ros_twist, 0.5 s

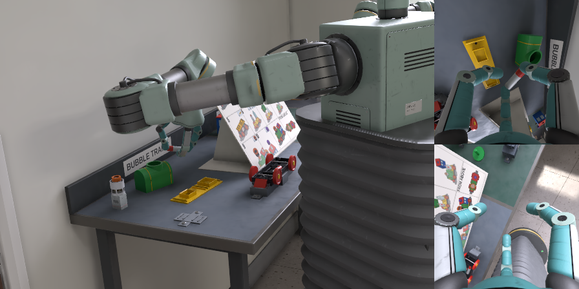R 457 -299 200, 46 -9 -89, -84 -37 -40, 74, tips 0 -45 147, 39 22 147, -39 22 146. L 471 297 126, 36 11 -93, 67 66 34, 39, tips 0 33 146, 13 -8 141, -28 -19 146. Base. Camera -796 970 566, 81 -51 -29, -55 -83 -7

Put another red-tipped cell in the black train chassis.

right_twist: {linear: {x: 0.001, y: -0.001, z: -0.001}, angular: {x: 0.00, y: 0.00, z: 0.00}}
right_gripper: {position: 0.074}
right_thumb: {thumb_x: 0.000, thumb_y: 0.000, thumb_z: 0.000}
right_index: {index_x: 0.000, index_y: 0.000, index_z: 0.000}
right_middle: {middle_x: 0.000, middle_y: 0.000, middle_z: 0.000}
left_twist: {linear: {x: -0.089, y: -0.222, z: -0.007}, angular: {x: -0.50, y: 0.56, z: 0.84}}
left_gripper: {position: 0.024}
left_thumb: {thumb_x: 0.000, thumb_y: 0.000, thumb_z: 0.000}
left_index: {index_x: 0.000, index_y: 0.000, index_z: 0.000}
left_middle: {middle_x: 0.000, middle_y: 0.000, middle_z: 0.000}
cmd_vel: {linear: {x: 0.000, y: 0.000}, angular: {z: 0.000}}
